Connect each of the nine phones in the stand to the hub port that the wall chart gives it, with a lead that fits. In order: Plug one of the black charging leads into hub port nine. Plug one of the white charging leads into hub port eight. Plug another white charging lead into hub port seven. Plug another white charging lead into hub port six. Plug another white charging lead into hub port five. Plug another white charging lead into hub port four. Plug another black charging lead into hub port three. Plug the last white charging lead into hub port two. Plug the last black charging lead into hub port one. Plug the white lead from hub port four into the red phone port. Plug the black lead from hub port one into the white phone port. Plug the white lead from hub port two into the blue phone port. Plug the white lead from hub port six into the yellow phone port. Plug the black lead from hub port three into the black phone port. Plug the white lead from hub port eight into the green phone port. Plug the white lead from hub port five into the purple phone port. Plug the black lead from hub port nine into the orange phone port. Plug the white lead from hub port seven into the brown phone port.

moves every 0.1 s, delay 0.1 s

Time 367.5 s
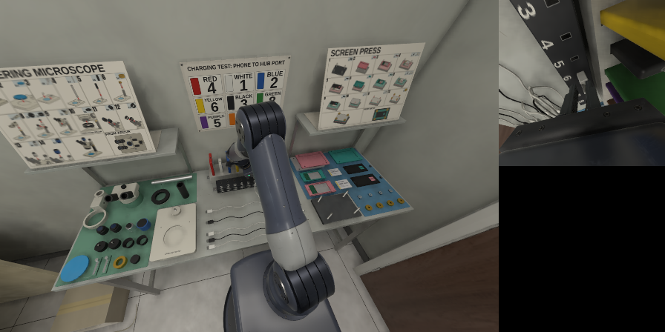C548 R509673388538590522479485597017e507555327 E488548

R491490496498500507500
R480488492497500513500
R481489488497500514500
R485491482496499515500
R482496474494498519500
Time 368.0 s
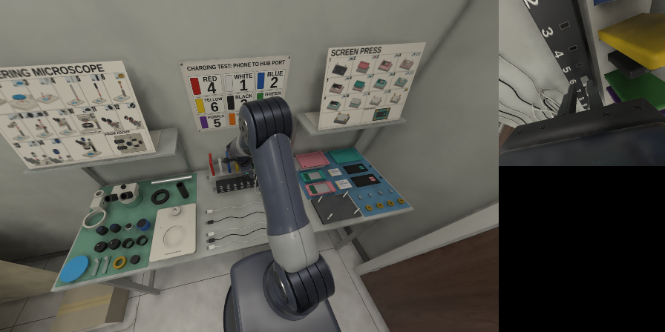C549 R503668385524595518481486597022e510549322 E488548

R476500469493498523500
R472506467492497526500
R471510468492497526500
R470513469492497526500
R470514469491497527500
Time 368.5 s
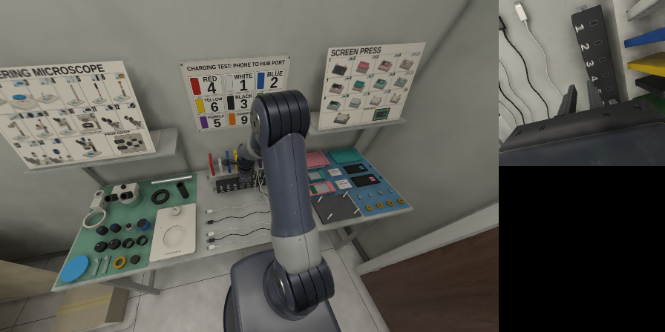C549 R489670369482598506481491598022e515545318 E488548

R470514468491497527500
R470513469492497527500
R470513469492497528500
R470514472492498527500
R471514478492498527500
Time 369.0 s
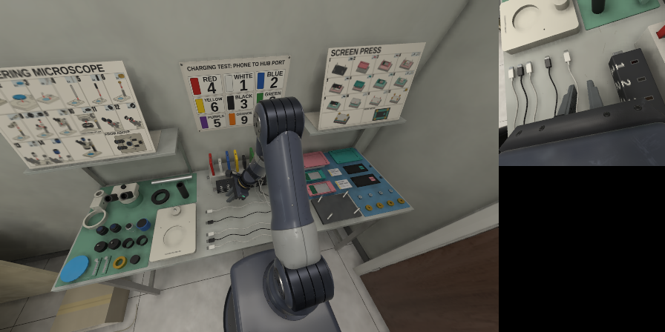C549 R473678352437577489479496598022e517554329 E488548

R473514484492497527500
R479512490494498522500
R486508494496499515500
R492504497497499509500
hold
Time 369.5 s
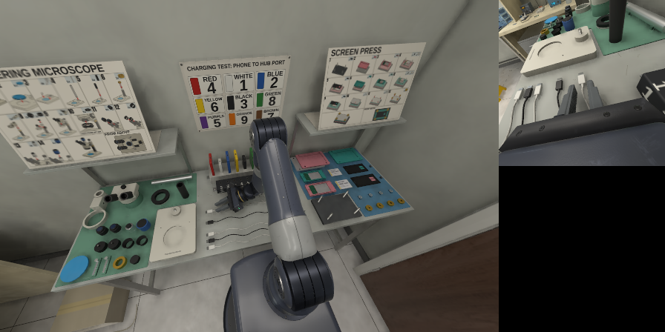C549 R460685345413544479476499597022e514576344 E488548

hold
hold
R496503496500503500500
R491506495501505500500
R488505495
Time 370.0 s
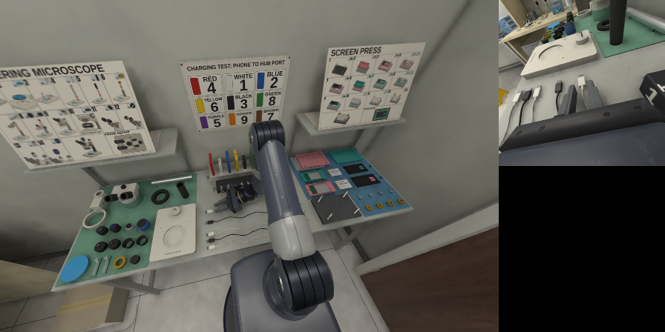C549 R458686344411541480477499597022e513578345 E488548

R488503496
R489501497
R490501498
R494502498500501500500
R498503499
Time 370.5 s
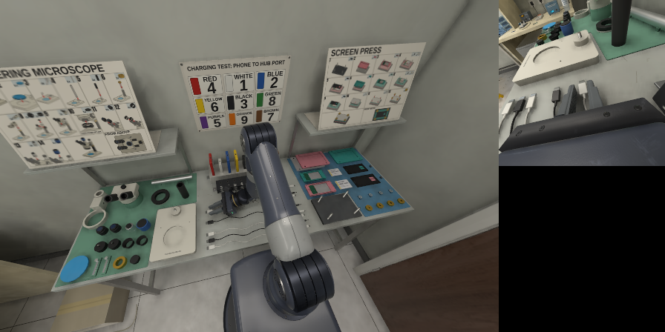C549 R452688343411541482480499598022e507580344 E488548

R500502499500500500500
hold
hold
R500501499500500499478
hold
hold
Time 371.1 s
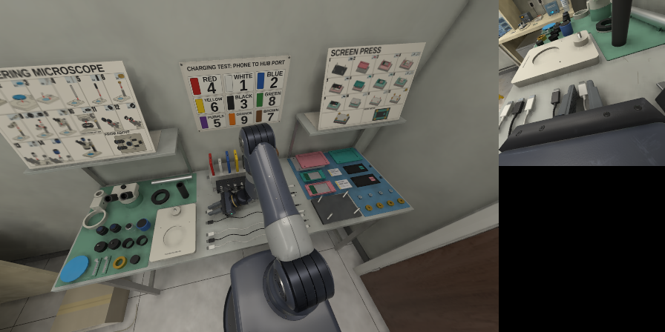C549 R451688342410541482480499598022e506580344 E488548

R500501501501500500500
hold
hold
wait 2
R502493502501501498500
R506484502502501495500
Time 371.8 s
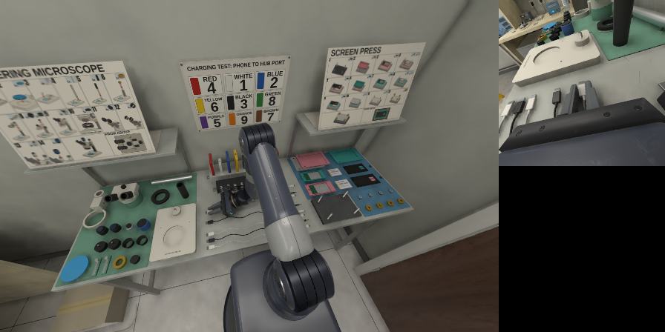C549 R451688342411541482480499598015e506580344 E488548

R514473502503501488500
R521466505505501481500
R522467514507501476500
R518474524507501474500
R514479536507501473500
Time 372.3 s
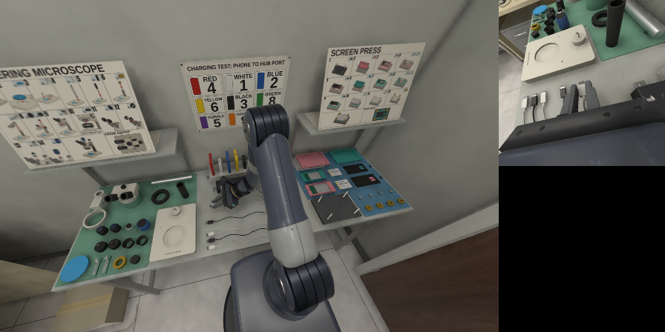C549 R459674346424564488482497598016e511556329 E488548

R512484543508502473500
R512487546508502473500
R515490543508502474500
R526495536508502473500
R536501526508502473500
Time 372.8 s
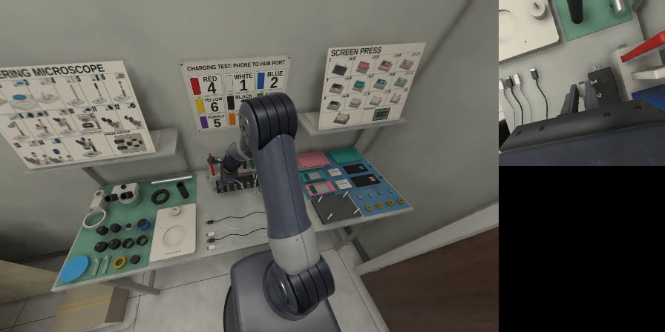C549 R467666368465594501482492598015e509546317 E488548

R544504522509502473500
R547507519508502472500
R544510518508502472500
R539512518508502473500
R529512515506501478500
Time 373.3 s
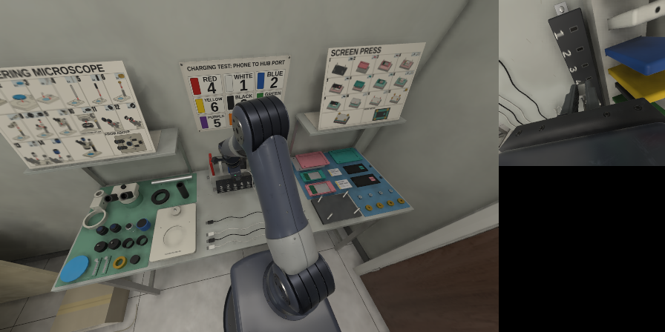C549 R489668380514598516480487597015e506549319 E488548

R518510511505501484500
R510506506503501491500
hold
hold
hold
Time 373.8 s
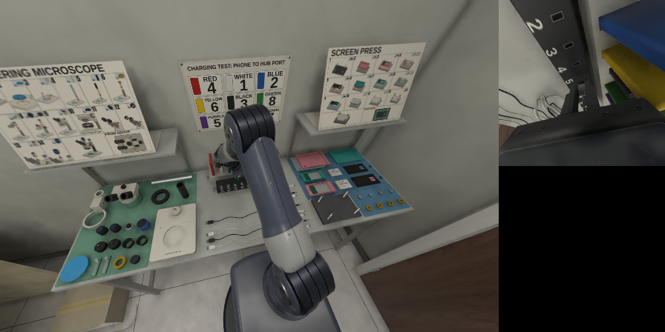C549 R497672385538590522479485597015e501555324 E488548

R501500499
hold
R501501498
hold
hold
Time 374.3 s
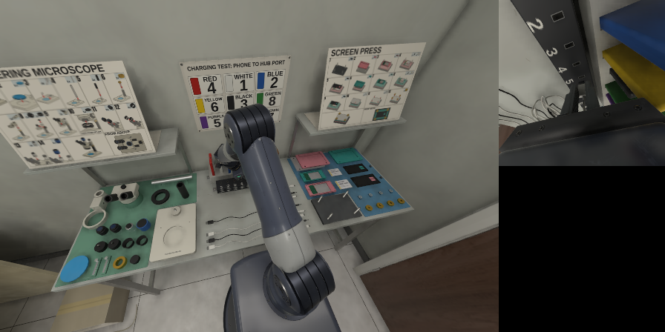C549 R497673385538590522479485597015e501555324 E488548

hold
R500502502
R500505504
R501506503
R501506501
R501508500
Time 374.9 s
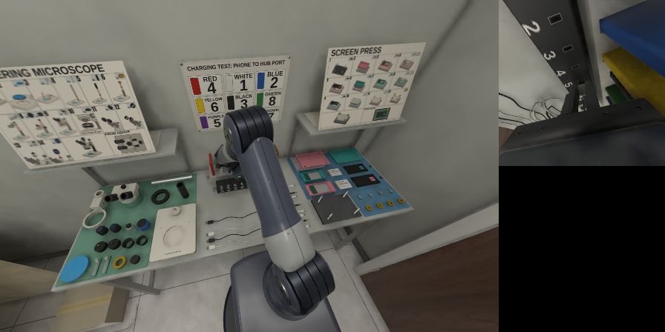C549 R497675386538590522479485597015e500557326 E488548

R500510499
R501509499
R501508499
R501503499
R501500499
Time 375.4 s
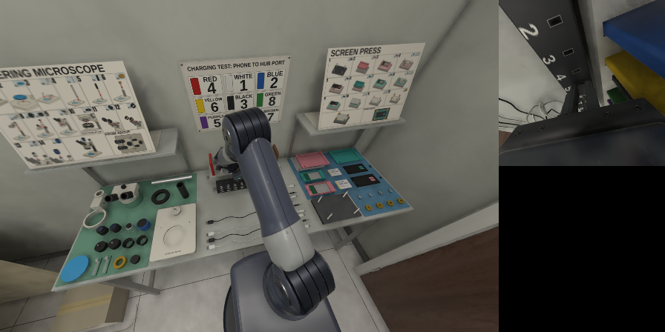C549 R497677387538589523479484596015e499559327 E488548

R501499499
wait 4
R500498499
hold
hold
R500498500500500500510
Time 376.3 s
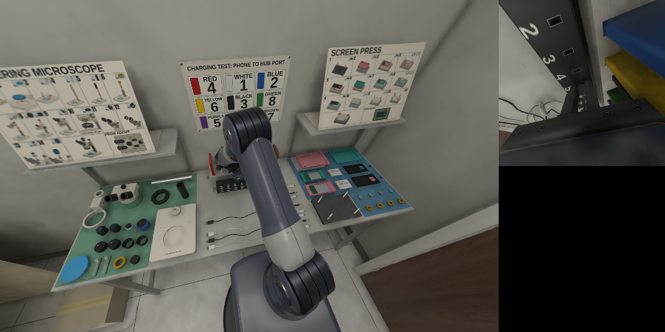C549 R497677386538590522479485597015e500558326 E488548

R500498500500500500503
R503492499
R508480499
R510478497
R509487494
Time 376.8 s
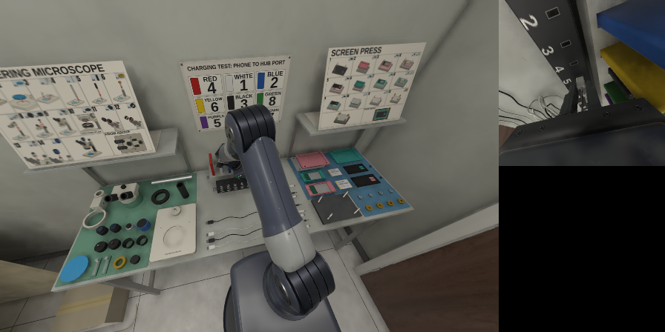C549 R499671386538590522479485597018e501556325 E488548

R506499494
R503505497
R501509500
R501508503
R501507503
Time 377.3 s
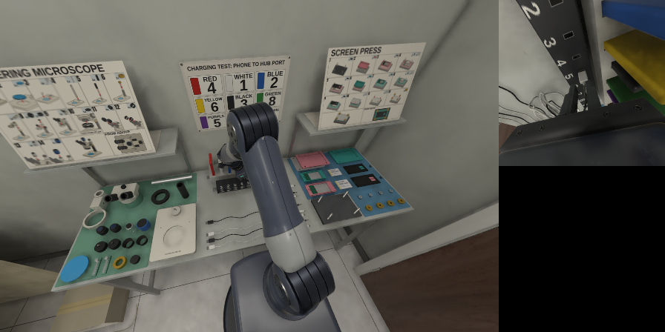C549 R500672385538590522479485597018e503554324 E488548

R501507502
R501506502
hold
hold
R502498500499500500504
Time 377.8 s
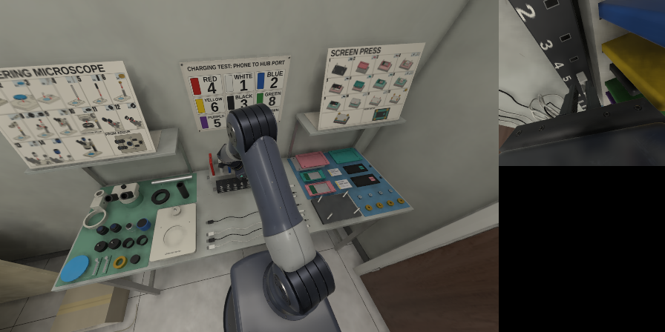C549 R500673387538590523479485597018e502555326 E488548

R500492500499500501500
R489488497499500507500
R479488492498500513500
R480489485497499513500
R485491478496499513500
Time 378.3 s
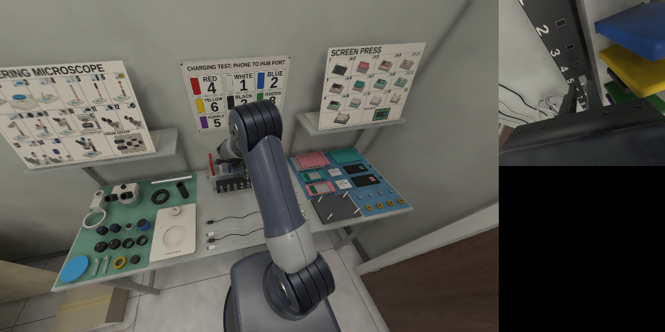C549 R495668384527594520481485597022e504552322 E488548

R487495465495499517500
R486500453493498521500
R487505447492497523500
R489508446493497523500
R491509448493498522500
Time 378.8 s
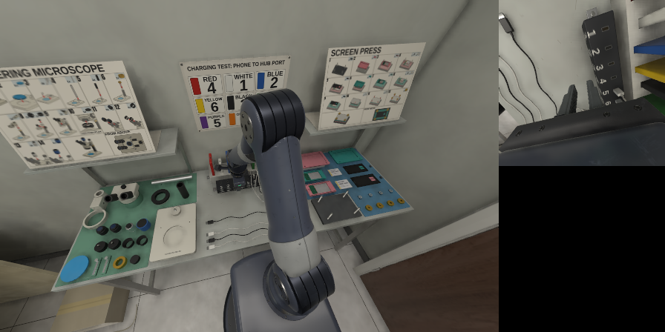C549 R487669362491599509481489598022e511542312 E488548

R492509449493498522500
R492509451493498521500
R492510450493498521500
R491510449493498522500
R491510448493498523500
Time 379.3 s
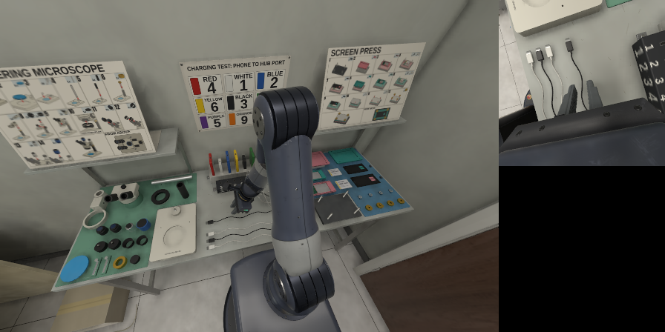C549 R481674334453588496481494598022e516541313 E488548

R490511447493497523500
R490510448493497523500
R486511455493498524500
R481513466493498524500
R480513478494498520500
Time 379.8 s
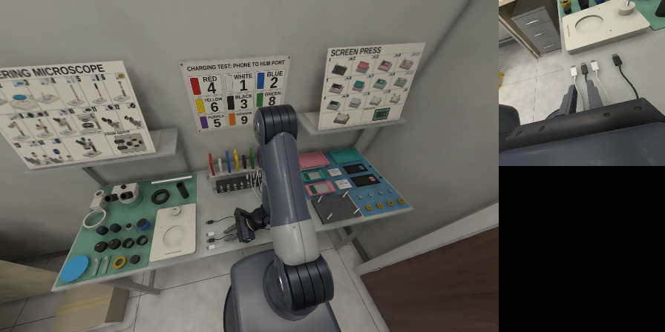C549 R474680308421559484478497598022e517560335 E488548

R482512487495498516500
R488508494497499510500
R495503498
R499500499499500501500
hold
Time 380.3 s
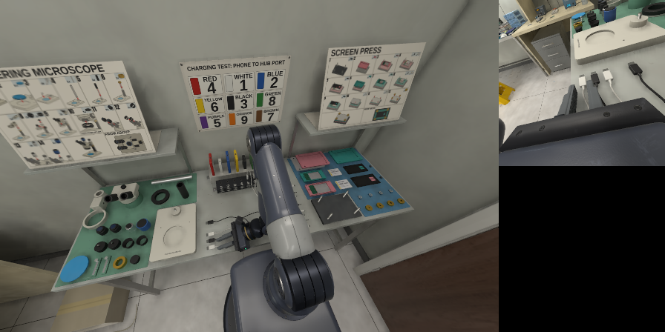C549 R468685303411541479476499597022e512583347 E488548

hold
R498502499500501500500
R494506497500504500500
R490506496500504500500
R488503496
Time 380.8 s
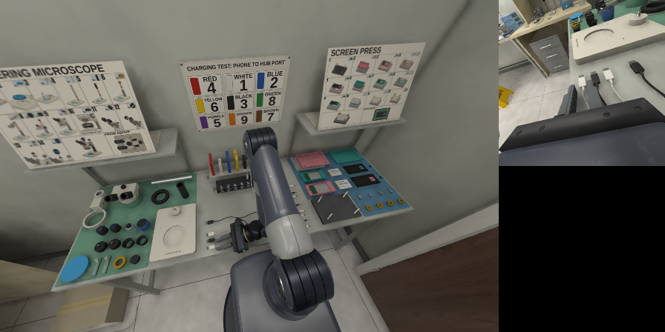C549 R466687302411541482480499598022e509585347 E488548

R488502497
R490501498
R493502498
R497503499
R500502499
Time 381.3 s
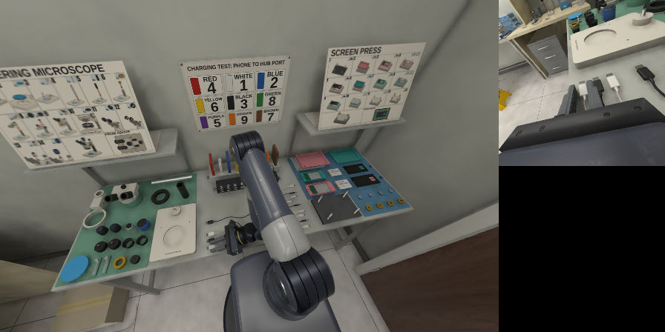C549 R460688301411541482480499598021e499587345 E488548

hold
hold
R500501500501500499479
R500500500
hold
R501500500500500500500
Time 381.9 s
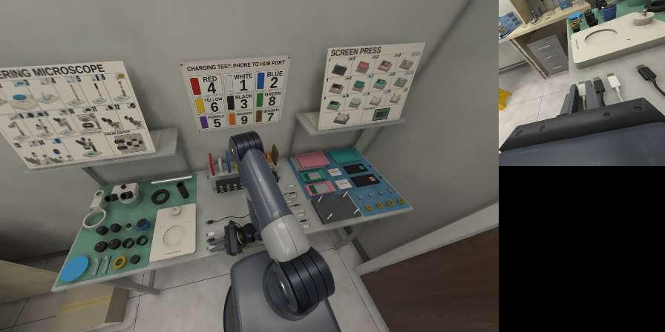C549 R460688301411541483480499598016e498588345 E488548

R501500500
hold
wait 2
R504492500500500498500
R508483502501501496500
R514473504503501490500
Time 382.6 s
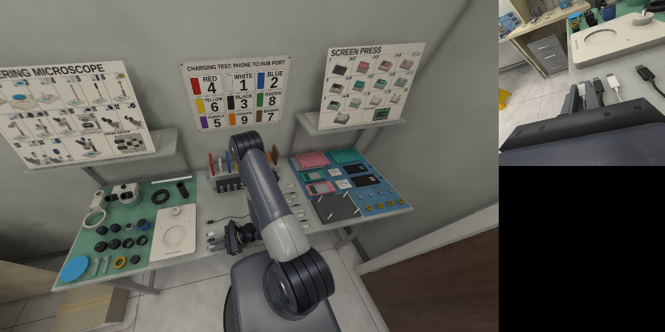C549 R461687301411542482480499598015e499585344 E488548

R520466506504501484500
R522470517505501480500
R521479533506501477500
R518487546507501474500
R515494552508501475500
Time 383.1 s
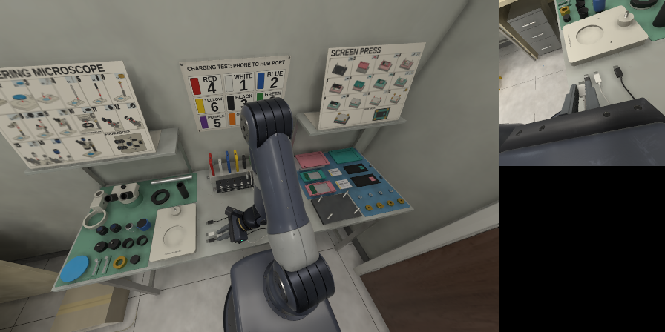C549 R470672310428568489482497598015e511548321 E488548

R513496554508502476500
R511497550507502478500
R510497546506501480500
R510498544506501481500
R511498545506502480500
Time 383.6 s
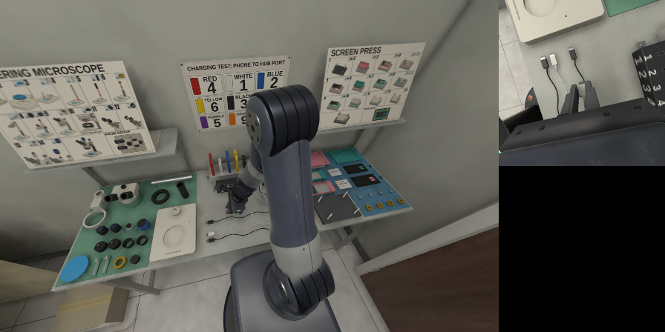C549 R477670337463593500482492598015e513538306 E488548

R511499545506502480500
R513499551506501477500
R515499556507501474500
R515501558508502473500
R514505554508502473500
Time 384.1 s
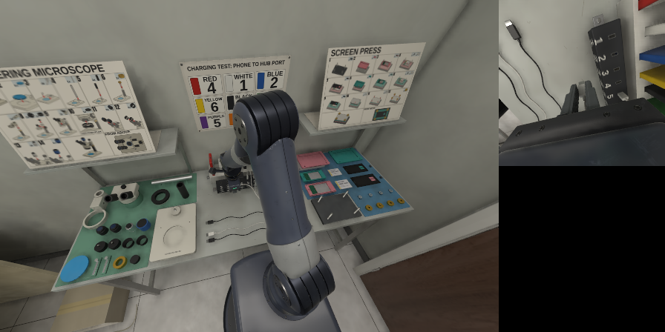C549 R484668364503599512481489597015e507543312 E488548

R511509541507501477500
R507511527505501483500
R504507513503500491500
hold
hold
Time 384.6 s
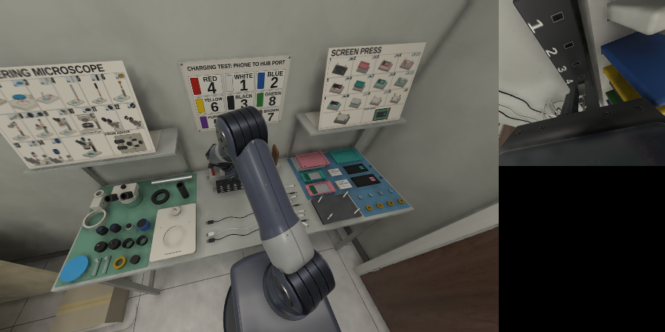C549 R489672384537590522479485597015e497556323 E488548

hold
hold
R501501499
R501501499
hold
hold
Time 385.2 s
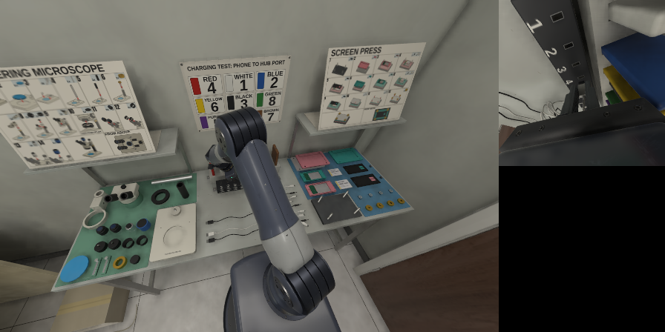C549 R488672384537590522479485597015e496557323 E488548

R501503500500501499500
R501507501
R500507501
R500506500501500500500
R501508500
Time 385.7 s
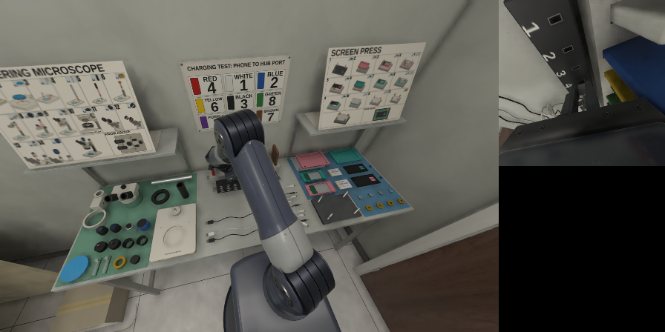C549 R488675384539590522479485597015e495559324 E488548

R501511499
R501510499
hold
R501504499
R501500499
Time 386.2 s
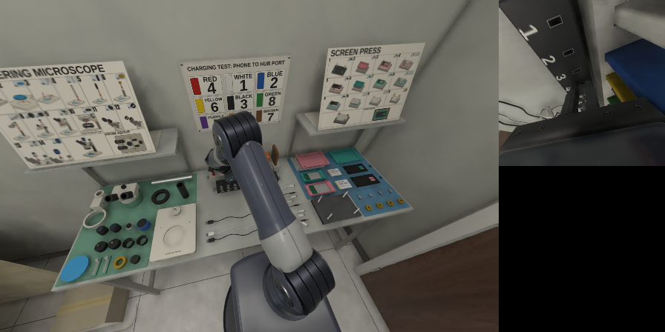C549 R488677385540589523479484596015e494560326 E488548

hold
hold
R501500499500500501510
R501500499500500501503
R502497499
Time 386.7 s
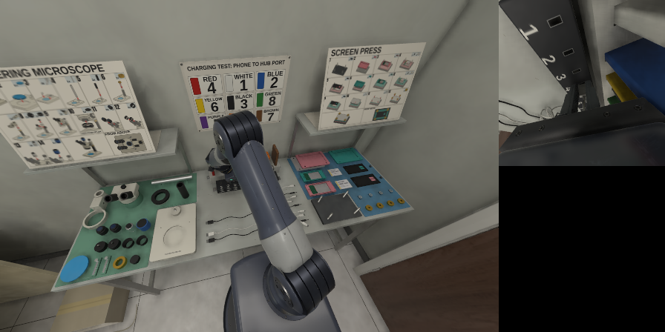C549 R488677384538589523479484597020e494560325 E488548

R505486499
R509477499
R509482496
R507492493
R504502495
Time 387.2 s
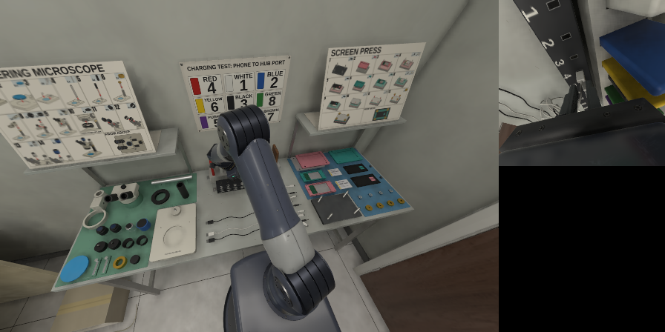C549 R491670383538590523479484597018e498555322 E488548

R502508499
R501510501
R501508503
R502508503
R502507503
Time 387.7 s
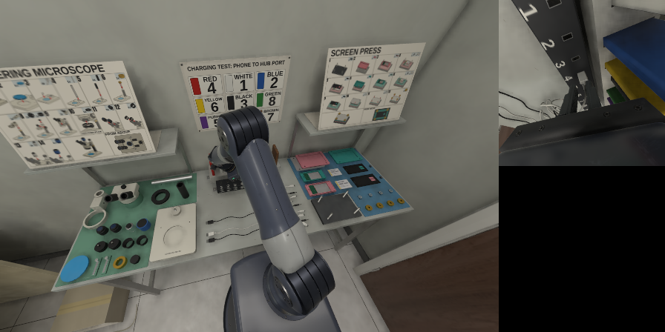C549 R492673384538589523479484596018e497556323 E488548

hold
hold
R502500500499500500504
R500494499499500501500
R490490497498500506500
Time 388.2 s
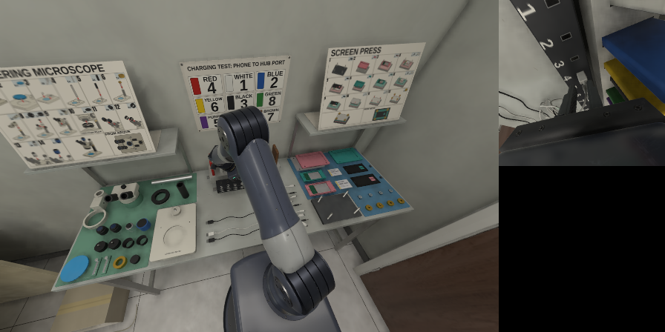C549 R492672384538590523479484597022e497556323 E488548

R480488493497500512500
R481489488496499515500
R487491481496499515500
R487495471494498519500
R485500463492497524500
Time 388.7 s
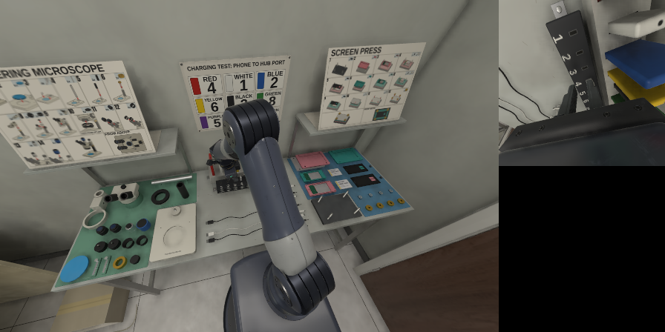C549 R483668377515597517481486597022e502550318 E488548

R487506460492497526500
R489510459491497526500
R490512460491497525500
R490513460492497526500
R491513460492497526500
